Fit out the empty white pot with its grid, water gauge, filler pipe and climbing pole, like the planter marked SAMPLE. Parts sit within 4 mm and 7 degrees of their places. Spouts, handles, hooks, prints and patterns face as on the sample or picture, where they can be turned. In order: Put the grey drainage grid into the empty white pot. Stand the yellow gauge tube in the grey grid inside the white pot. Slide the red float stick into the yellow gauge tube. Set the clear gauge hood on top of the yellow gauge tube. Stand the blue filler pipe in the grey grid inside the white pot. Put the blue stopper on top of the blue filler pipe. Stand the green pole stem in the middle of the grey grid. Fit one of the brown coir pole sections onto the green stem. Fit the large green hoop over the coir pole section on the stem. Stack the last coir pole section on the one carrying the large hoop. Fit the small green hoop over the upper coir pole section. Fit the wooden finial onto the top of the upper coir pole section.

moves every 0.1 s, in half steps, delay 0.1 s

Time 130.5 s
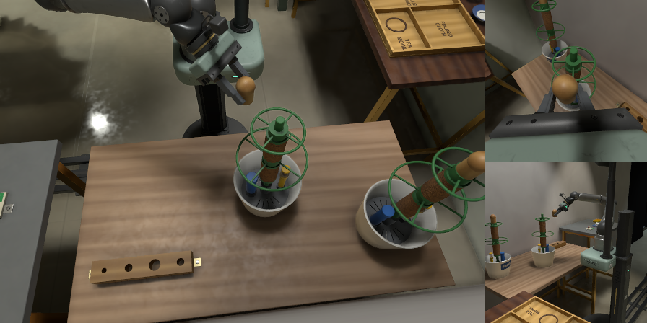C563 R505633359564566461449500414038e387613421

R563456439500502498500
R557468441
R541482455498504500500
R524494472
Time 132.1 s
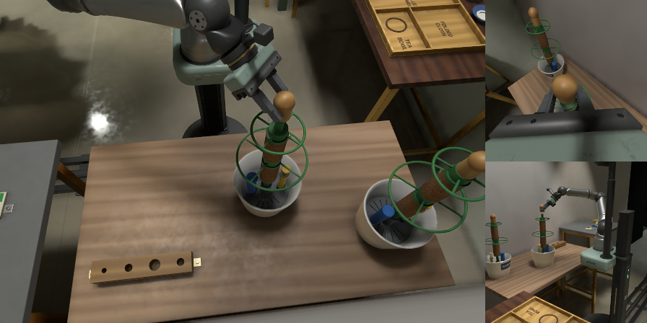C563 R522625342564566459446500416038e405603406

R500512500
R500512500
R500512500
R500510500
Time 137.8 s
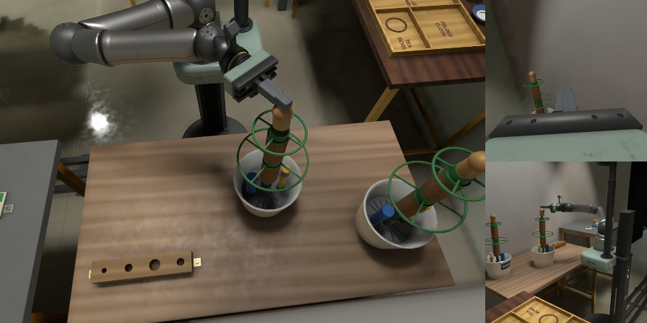C563 R523620341569498427427499431000e395636397

R498464500498500500505
R500484500500500502500
hold
R500500500
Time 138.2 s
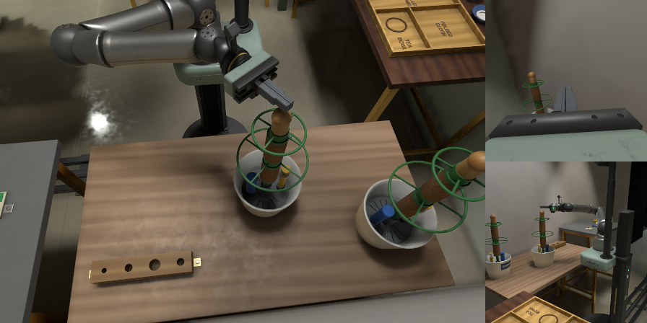C563 R523618340569497428427499431000e395635398

R496496506500500500509
R490490512
R480478522500500500527
R465464537
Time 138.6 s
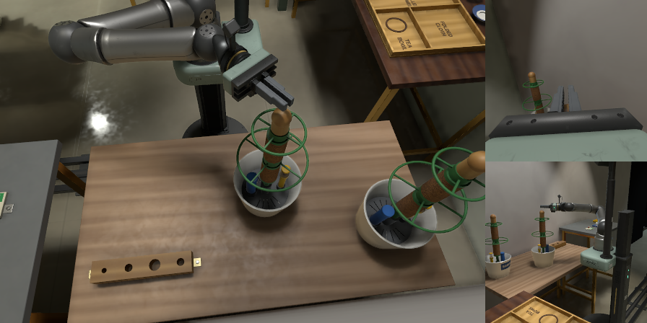C563 R522616341569498427427498431008e394633399

R455454547500500500526
R451450551
R459458543500500500509
R471472532
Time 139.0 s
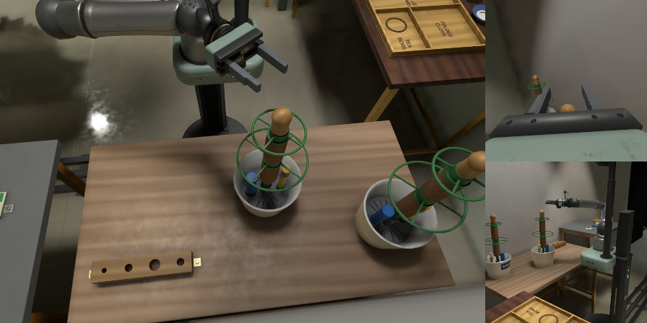C563 R513607351569498427427498431061e386625414

R486484516
hold
hold
hold
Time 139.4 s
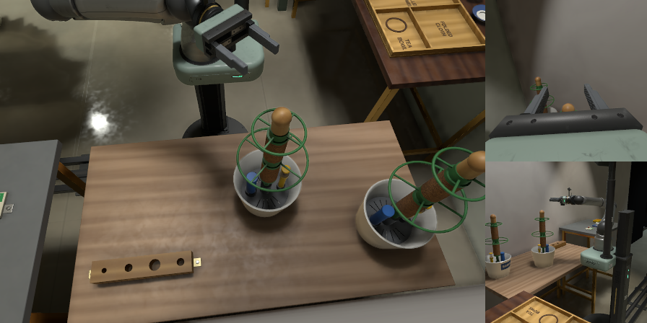C563 R509603355569498427427498431070e383622422

R498500500
hold
hold
hold
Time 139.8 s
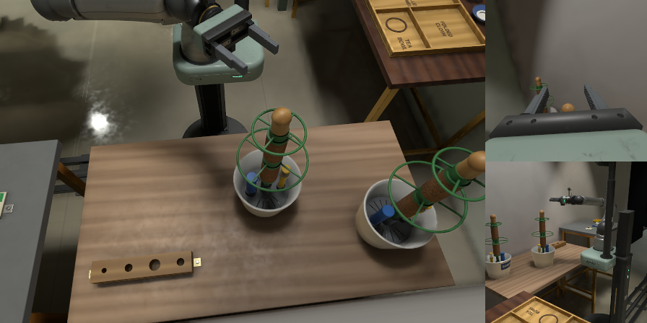C563 R509603355569498427427498431070e383622422

hold
hold
hold
hold
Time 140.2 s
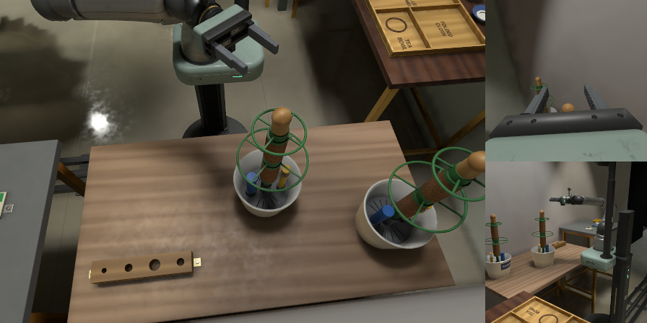C563 R509603355569498427427498431070e383622422

hold
hold
hold
hold
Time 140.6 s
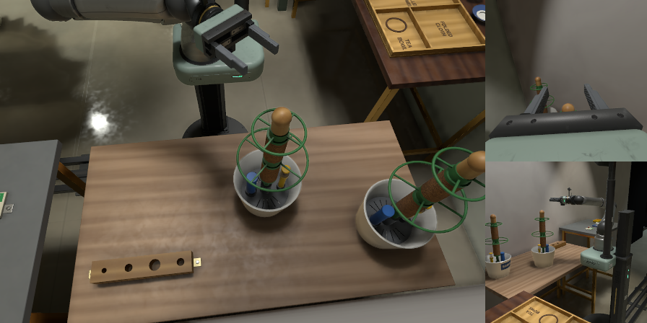C563 R509603355569498427427498431070e383622422

done
